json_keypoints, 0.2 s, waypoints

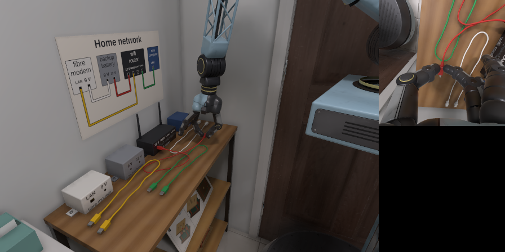R 576 106 68, 7 3 -100, 88 46 8, 5, tips 0 -15 175, 30 96 176, 0 13 177, -30 96 176. Camera 54 731 483, 63 -65 -43, -72 -69 -2
{"arm": {"points": [567.2, 102.5, 187.4, 564.6, 100.5, 66.8, 586.4, 111.9, 68.7], "thumb": [0.0, -15.4, 174.8], "index": [30.3, 96.1, 175.6], "middle": [0.0, 12.6, 177.0], "ring": [-30.3, 95.8, 175.5]}}

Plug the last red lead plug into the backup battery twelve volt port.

{"arm": {"points": [567.3, 108.9, 191.0, 570.7, 111.5, 70.7, 584.1, 126.1, 73.0], "thumb": [0.0, 10.1, 161.1], "index": [30.3, 95.6, 175.7], "middle": [0.0, -25.2, 154.6], "ring": [-30.3, 95.6, 175.6]}}
